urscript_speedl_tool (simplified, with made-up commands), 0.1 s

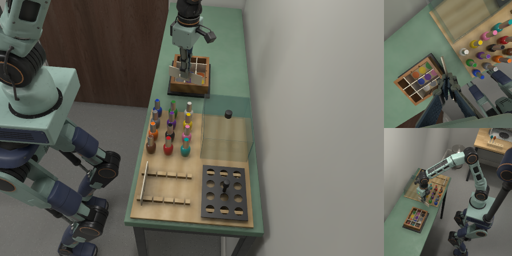R 22 643 801, 0 100 0, -39 0 -92, 2. Camera 779, 5 76 65, 100 -7 0

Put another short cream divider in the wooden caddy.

speedl(in_tool([-0.024, -0.212, 0.005, 0.01, 0.03, -0.72]), a=5)
rq_move(255)
